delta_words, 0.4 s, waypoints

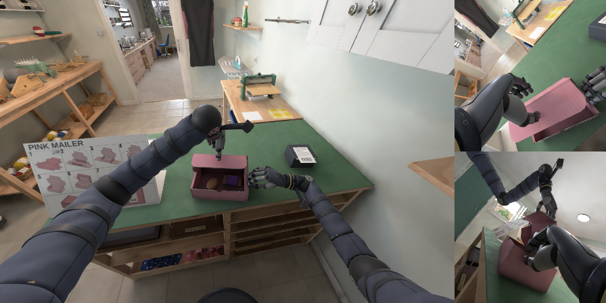R 103 530 383, -85 52 7, -51 -86 6, 12, tips 15 33 125, 21 60 125, 4 60 125, -12 60 122, -27 63 109. L -27 382 424, 0 100 0, -6 0 -100, 45, tips 15 -17 124, 21 -77 125, 4 -77 125, -12 -77 121, -27 -79 109. Base. Head -3 42. Camera 605, 0 67 74, 100 0 0

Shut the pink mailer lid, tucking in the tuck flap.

R left 1 down 9 open 1t500501500i500500500m500500500r500500500 L down 11 near 2 close 1t500500500i500500500m500500500r500500500l500500500 B500500500
